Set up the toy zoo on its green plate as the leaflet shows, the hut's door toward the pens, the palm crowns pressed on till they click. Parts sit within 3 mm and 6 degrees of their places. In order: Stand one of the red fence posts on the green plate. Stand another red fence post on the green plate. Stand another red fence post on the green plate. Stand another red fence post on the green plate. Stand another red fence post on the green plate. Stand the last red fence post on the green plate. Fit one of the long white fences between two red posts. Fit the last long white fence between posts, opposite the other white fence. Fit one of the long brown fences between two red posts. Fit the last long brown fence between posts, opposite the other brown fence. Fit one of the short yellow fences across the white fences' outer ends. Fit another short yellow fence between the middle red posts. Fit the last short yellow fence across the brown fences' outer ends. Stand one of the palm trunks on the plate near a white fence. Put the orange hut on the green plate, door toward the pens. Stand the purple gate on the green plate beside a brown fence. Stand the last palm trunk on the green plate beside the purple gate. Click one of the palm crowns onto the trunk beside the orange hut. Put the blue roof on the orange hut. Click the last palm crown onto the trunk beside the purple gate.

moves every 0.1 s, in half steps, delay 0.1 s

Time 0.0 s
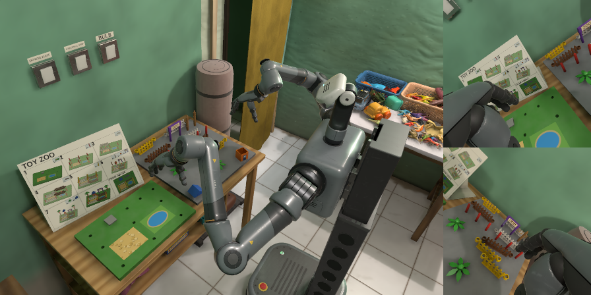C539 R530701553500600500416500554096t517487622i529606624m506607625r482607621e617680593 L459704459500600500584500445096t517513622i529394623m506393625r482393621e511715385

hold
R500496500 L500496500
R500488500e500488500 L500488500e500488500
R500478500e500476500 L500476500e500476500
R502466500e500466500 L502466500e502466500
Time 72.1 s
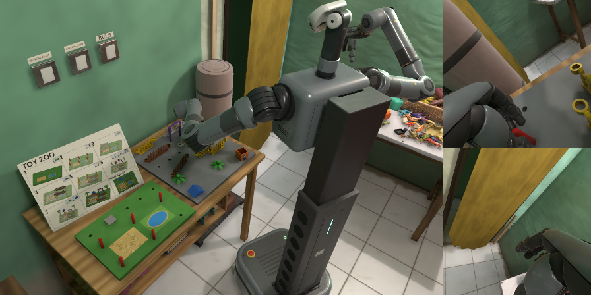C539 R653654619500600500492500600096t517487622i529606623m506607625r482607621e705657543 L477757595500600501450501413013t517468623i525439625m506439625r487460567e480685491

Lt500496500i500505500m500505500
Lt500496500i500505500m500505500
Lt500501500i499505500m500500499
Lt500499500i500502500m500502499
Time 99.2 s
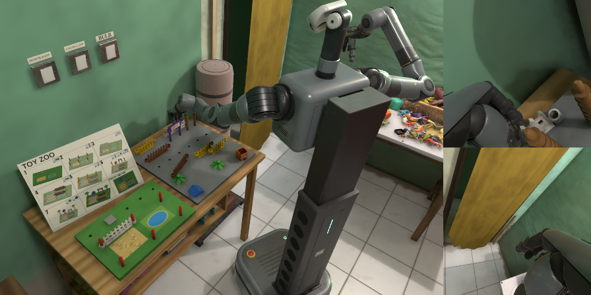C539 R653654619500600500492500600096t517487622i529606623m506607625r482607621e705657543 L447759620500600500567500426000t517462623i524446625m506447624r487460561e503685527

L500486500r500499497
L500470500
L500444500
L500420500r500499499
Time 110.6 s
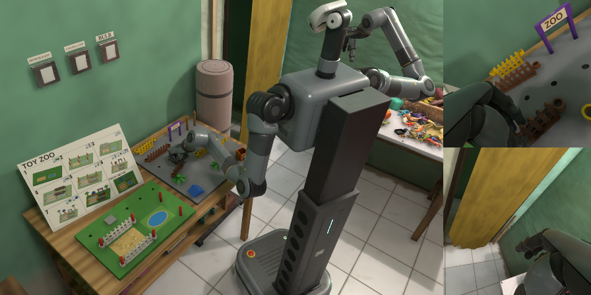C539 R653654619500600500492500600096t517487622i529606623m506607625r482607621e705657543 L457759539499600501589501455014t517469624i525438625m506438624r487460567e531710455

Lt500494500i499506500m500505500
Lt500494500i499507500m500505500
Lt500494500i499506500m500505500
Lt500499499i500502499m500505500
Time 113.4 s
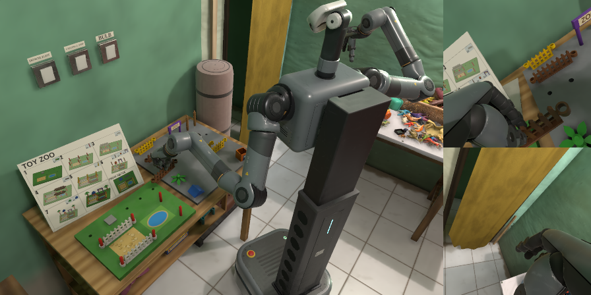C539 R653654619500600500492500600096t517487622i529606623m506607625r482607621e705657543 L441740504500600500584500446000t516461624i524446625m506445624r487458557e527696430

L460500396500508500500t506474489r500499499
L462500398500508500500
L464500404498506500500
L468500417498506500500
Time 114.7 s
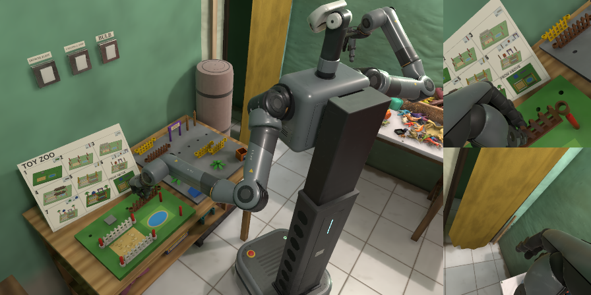C539 R653654619500600500492500600096t517487622i529606623m506607625r482607621e705657543 L429743472501600499579498439000t516461624i524445625m506445624r486457556e526684418

L500514500500506496500
L500520500500504494500
L500522500500502496500
L500516500
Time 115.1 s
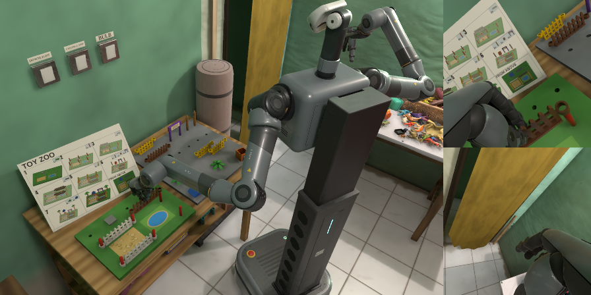C539 R653654619500600500492500600096t517487622i529606623m506607625r482607621e705657543 L429747472504600499577496436000t516461624i524445625m506445624r486457556e524684419

L500512498
L500510500
L500510500
L500518500
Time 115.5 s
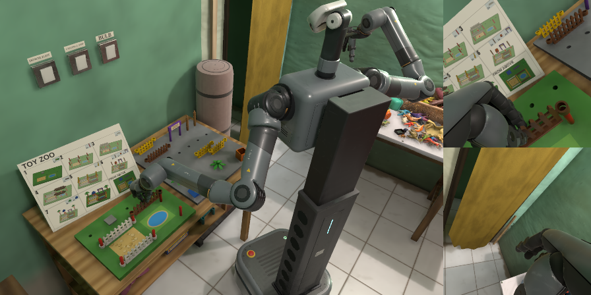C539 R653654619500600500492500600096t517487622i529606623m506607625r482607621e705657543 L429749472504600499577496436000t516461624i524445625m506445624r486457556e523685419

L500526500500502500500
L500524502
L500520500
L500524498
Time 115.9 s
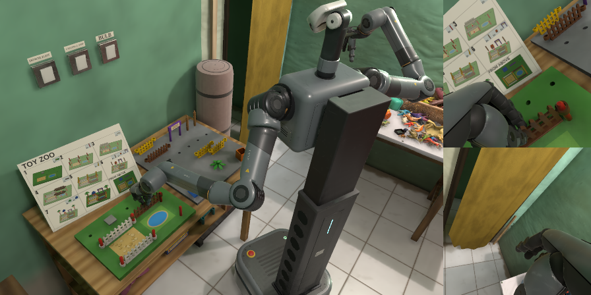C539 R653654619500600500492500600096t517487622i529606623m506607625r482607621e705657543 L429755472504600499576496436000t516461624i524445625m506445624r486457556e523686421

L500526498
L500516500
hold
hold
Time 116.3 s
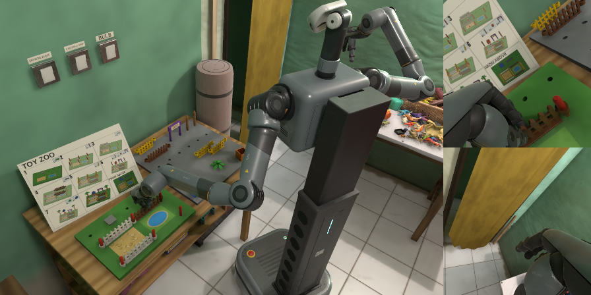C539 R653654619500600500492500600096t517487622i529606623m506607625r482607621e705657543 L429758472504600499576496436000t516461624i524445625m506445624r486457556e523687422

Lt504480492i499512495m500508496
Lt501493498i500504499m500503499
Lt500501500i500499500m500499500
Lt500501500i500499500m500499500
Lt500501500i500498500m500498500
Lt500502500i500498500m500498500
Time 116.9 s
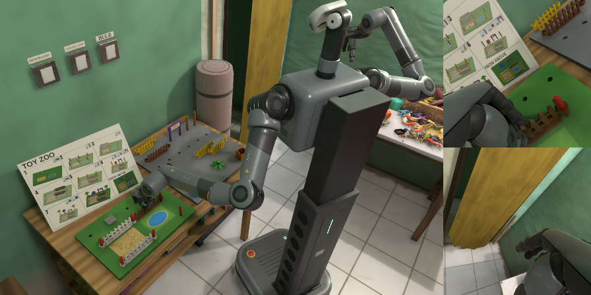C539 R653654619500600500492500600096t517487622i529606623m506607625r482607621e705657543 L429758472504600499576496436003t516463624i524443626m506444624r486457556e523687422

Lt500505499i501493499m500494499r500501502
Lt501509499i501492499m500492500r500501505
Lt501507499m500494500r500501505
L500500500t500504500i500497500r500501505
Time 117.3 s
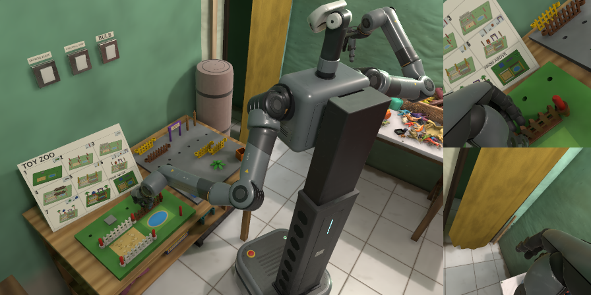C539 R653654619500600500492500600096t517487622i529606623m506607625r482607621e705657543 L429758472504600499576496436018t517471623i525436625m506436624r487458560e523688422

Lr500501505
L500490500r500501505
L500476502t500499500
L499456514
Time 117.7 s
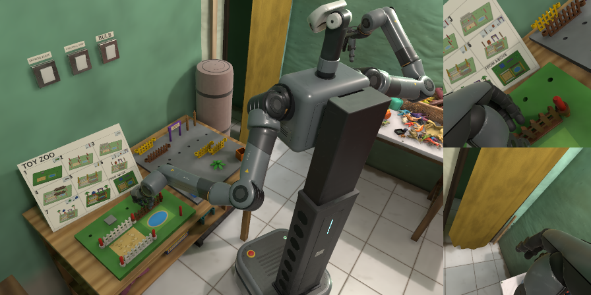C539 R653654619500600500492500600096t517487622i529606623m506607625r482607621e705657543 L429756472504600499577496436020t517472623i525435625m506435624r487459566e523687421

L499446530
L499462560500502500500
L496484586
L496496600500504502500
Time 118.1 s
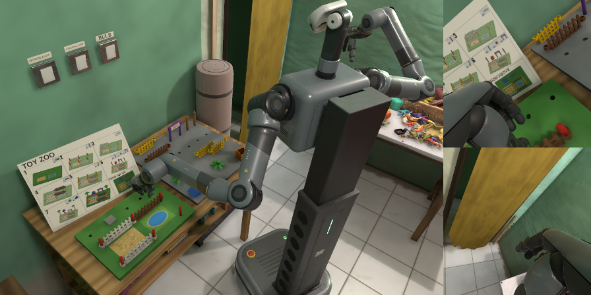C539 R653654618500600500492500600096t517487622i529606623m506607625r482607621e705657543 L428748484504600499576496435019t517471623i525435625m506435624r487459566e520688423

L496500602
L498502600502504502500
L498500600
L498500600500502502500
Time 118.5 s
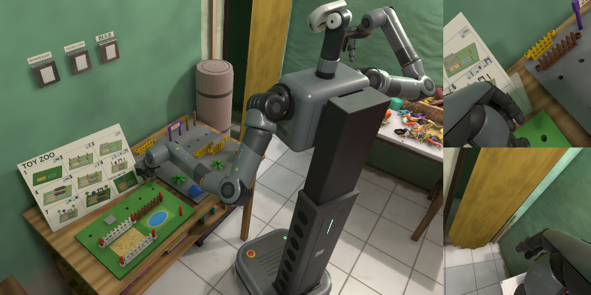C539 R653654619500600500492500600096t517487622i529606623m506607625r482607621e705657543 L428748506503600499574497433019t517471623i525435625m506435624r487459566e513695434

L498500600500504502500
L498500600502504502500
L496500598502502502500
L498500600502502502500
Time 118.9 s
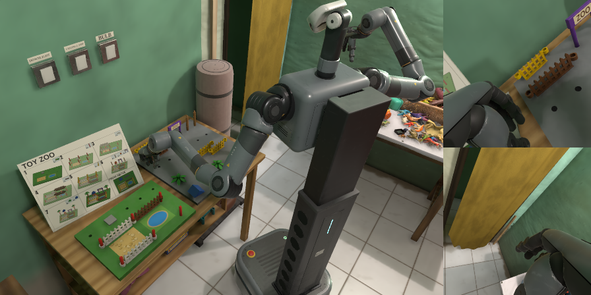C539 R653654619500600500492500600096t517487622i529606623m506607625r482607621e705657543 L427748528502600500573498432019t517471623i525435625m506435624r487459566e506699447

L498498600502504502500
L498500600500504502500
L498500598500502502500
L496502590502502502500
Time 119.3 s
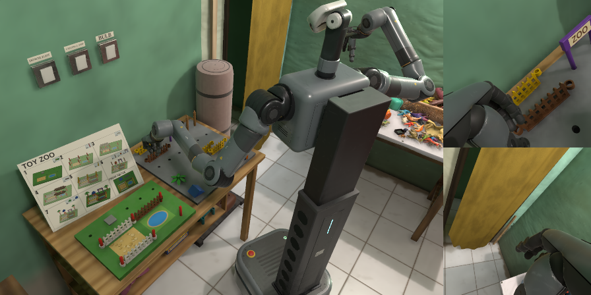C539 R653654619500600500492500600096t517487622i529606623m506607625r482607621e705657543 L427748550501600500571499430019t517471623i525435625m506435624r487459566e500702464

L497504576502502502500
L500512548
L501518520
L500514504
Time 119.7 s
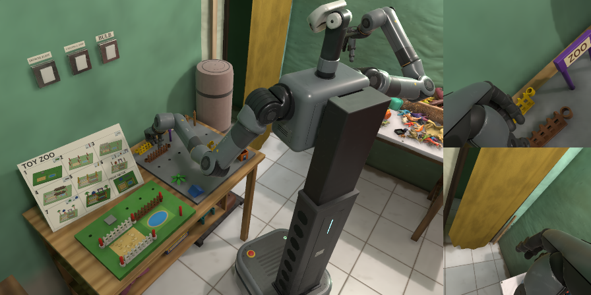C539 R653654619500600500492500600096t517487622i529606623m506607625r482607621e705657543 L427751561500600500571500429019t517471623i525435625m506435624r487459566e498702473

hold
hold
hold
L500506500500502502500t500498500i500503500m500502500
L502514500t500497500i500502500m500501500
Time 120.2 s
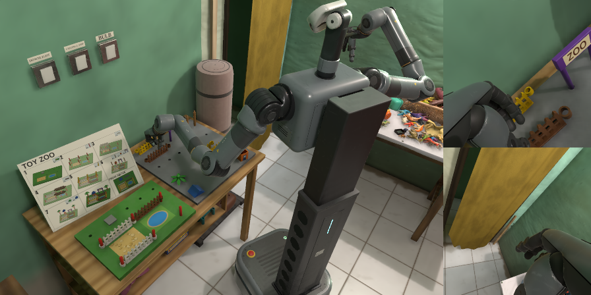C539 R653654619500600500492500600096t517487622i529606623m506607625r482607621e705657543 L427751561500600501570501429019t517471623i525435625m506435624r487459566e498702473

L502526498500500502500t501490498i500505499m500504499r500500498
L500532500t500499500i500501500m500501500r500501500
L500530500t501494498i500504499m500503499r500500499
L500520500t500504501i500499500m500500501r500500501
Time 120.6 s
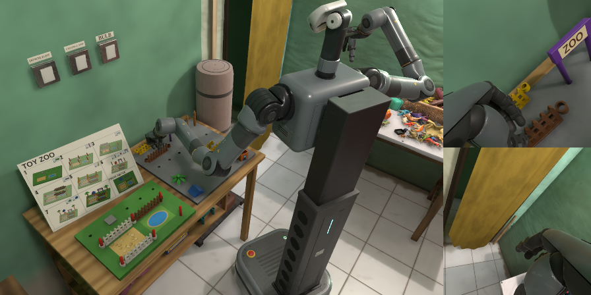C539 R653654619500600500492500600096t517487622i529606623m506607625r482607621e705657543 L427757561499600500570501429010t517465623i525439624m506438624r487460566e499703474

L500510500
Li500498501m500499501
hold
hold
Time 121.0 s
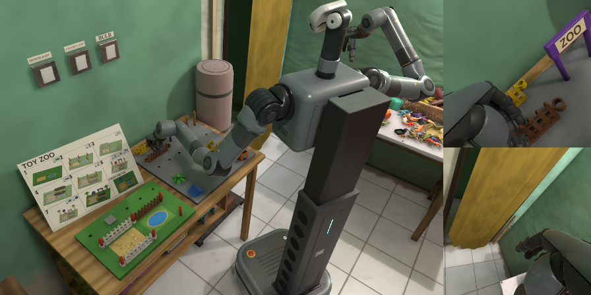C539 R653654619500600500492500600096t517487622i529606623m506607625r482607621e705657543 L427759562499600501570501429014t517468623i525438625m506438625r487460566e500703474

Lt500495500i500505500m500505500
Li499506500
Li499506500m500505500
Lt500496500i499506500m500505500
Lt500496500i500503500m500505500
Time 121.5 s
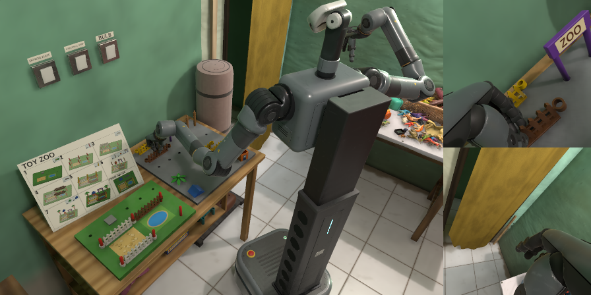C539 R653654619500600500492500600096t517487622i529606623m506607625r482607621e705657543 L427759562499600501570501429004t517464623i524443625m506444625r487460566e500703474

Lt500497499i500504499m500502499
Lt501487495i499508496m500505496r500500498
Lt503478490i499512494m500509494r500500497
Lt503475489i499513494m500510494
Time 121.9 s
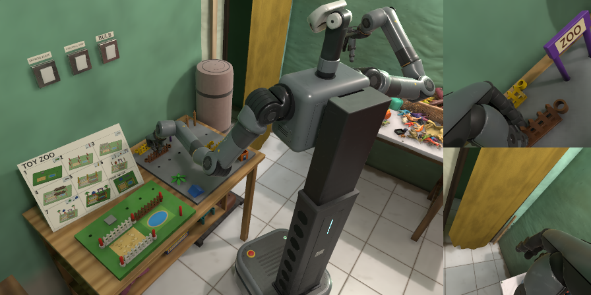C539 R653654619500600500492500600096t517487622i529606623m506607625r482607621e705657543 L427759561499600500570501429000t517462623i524445625m506446624r487460565e500703474

Li499514495m500510495r500500497
Li499515494r500500497
hold
Lt504477490r500500497
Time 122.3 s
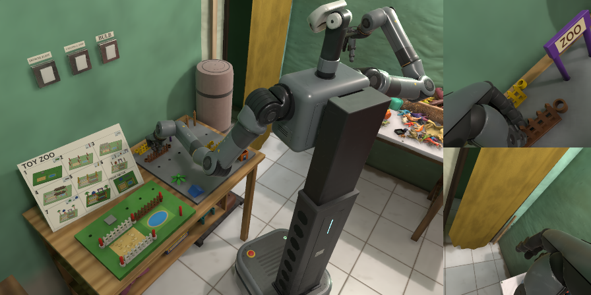C539 R653654619500600500492500600096t517487622i529606623m506607625r482607621e705657543 L427759561499600501570501429000t516461623i524445625m506446624r487460561e500703474

L500494500
L500482500
L500458498i499514494r500499498
L500432498
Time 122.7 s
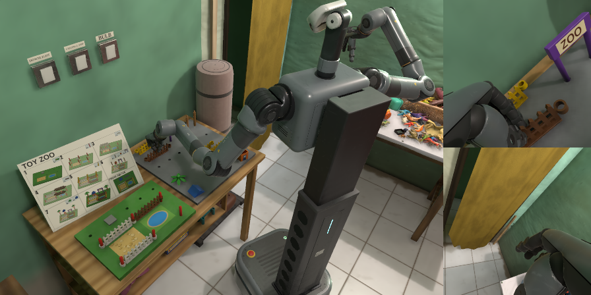C539 R653654619500600500492500600096t517487622i529606623m506607625r482607621e705657543 L427756561499600500570501429000t516461623i524446625m506446624r487460559e499703473

L505424480
L512434450r500499499
L519456423
L524480405
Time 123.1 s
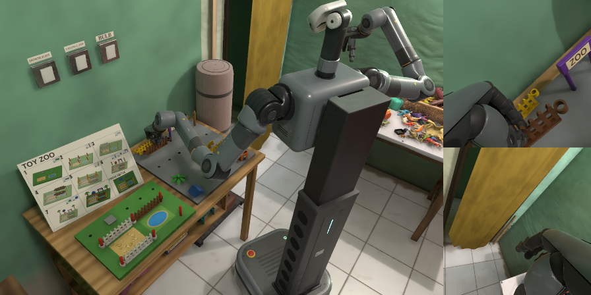C539 R653654619500600500492500600096t517487622i529606623m506607625r482607621e705657543 L429741552498600501570502429000t517461623i524445625m506446624r487458557e500702463

L525496397
L525500397500498498500
L524502399
L524502399
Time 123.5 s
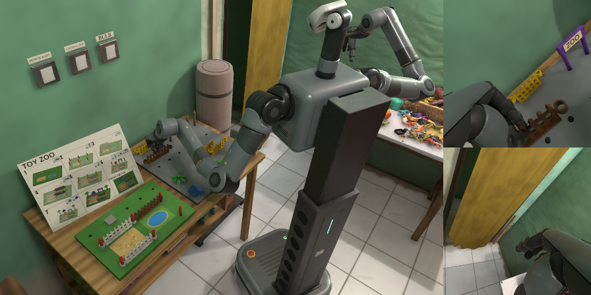C539 R653654619500600500492500600096t517487622i529606623m506607625r482607621e705657543 L434740532498600501571502430000t517461623i524445625m506446624r487458557e510700444

L524500399498500498500
L525500397
L525500397
L527502397498498498500
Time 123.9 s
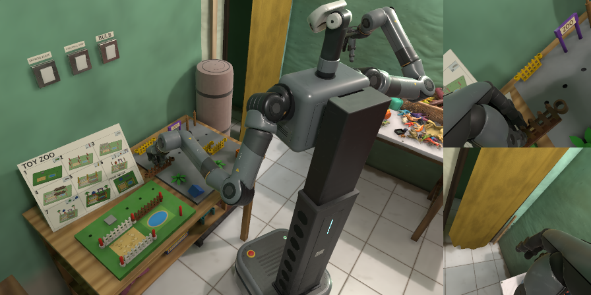C539 R653654619500600500492500600096t517487622i529606623m506607625r482607621e705657543 L439740510499600500571501430000t517461623i524445625m506446624r487458557e521693428

L524500399
L524500399
L524500399
L524500399500498498500
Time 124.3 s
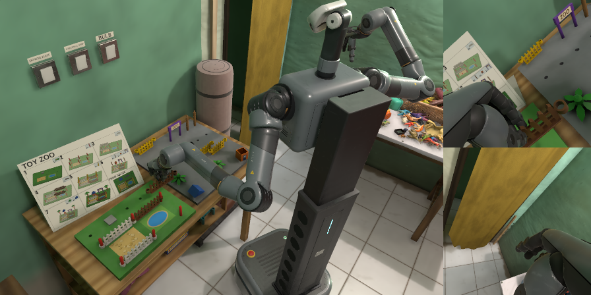C539 R653654619500600500492500600096t517487622i529606623m506607625r482607621e705657543 L444740487499600500572500430000t517461623i524445625m506446624r487458557e534684416

L524500399e559464475
L524500399e568492497
L522500403e569514517
L522500411e559526529
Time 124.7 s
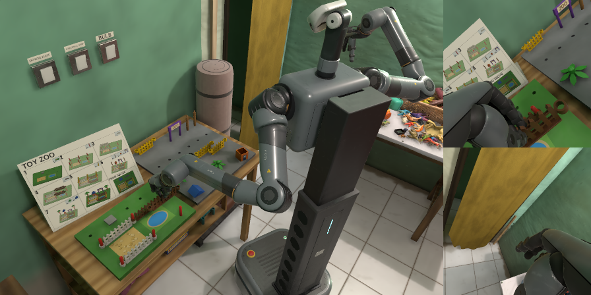C539 R653654618500600500492500600096t517487622i529606623m506607625r482607621e705657543 L449740465499600500572500431000t516461623i524446625m506446624r487458557e548681415

L517508433498498498500e541524526
L510518462e517514515
L503516486
L500508496
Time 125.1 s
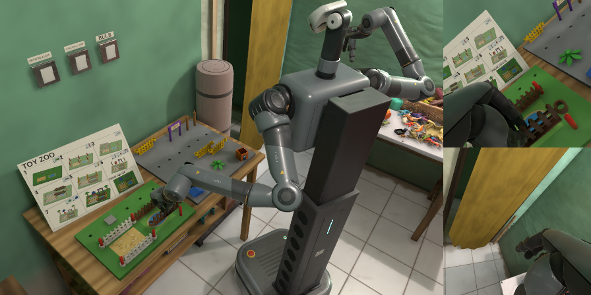C539 R653654619500600500492500600096t517487622i529606623m506607625r482607621e705657543 L452742453500600499573499432000t516461623i524446625m506446624r487458557e554684418

hold
Lt505477490i499515494r500499499
hold
hold
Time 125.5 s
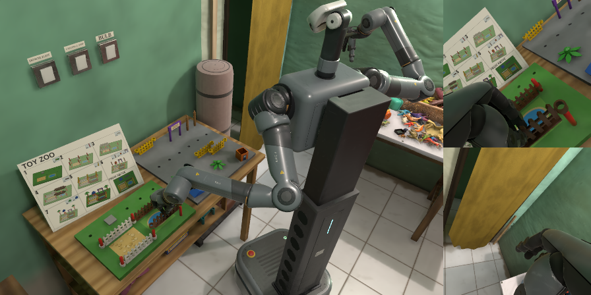C539 R653654619500600500492500600096t517487622i529606623m506607625r482607621e705657543 L452743452500600499573499432000t517461623i524445625m506446624r486457556e554684418

L500508502502498498500
L502518502
L502522500502498498500
L502522498i499515493m500509496
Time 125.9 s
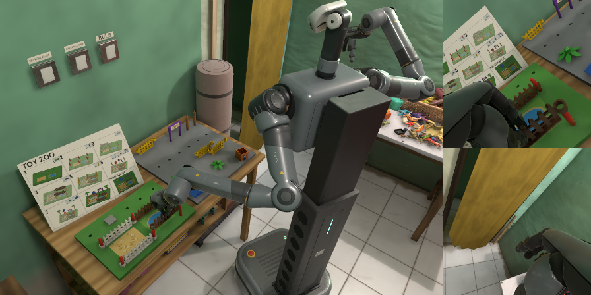C539 R653654619500600500492500600096t517487622i529606623m506607625r482607621e705657543 L452745453501600500574499432000t517461623i524446625m506447624r486457556e554685419

L500518500
L500514500
L500510500
L500510500
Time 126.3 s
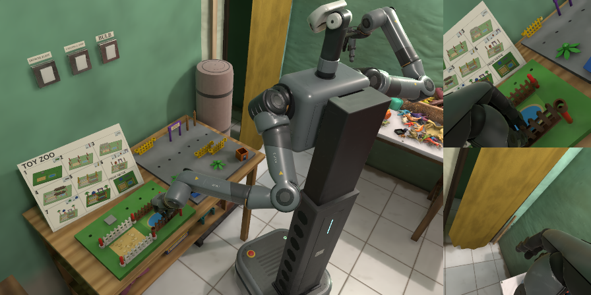C539 R653654619500600500492500600096t517487622i529606623m506607625r482607621e705657543 L452749452502600500574499433000t517462623i524446625m506447624r486457556e553686420

L500512502
L500514504
L500514504
L500514502
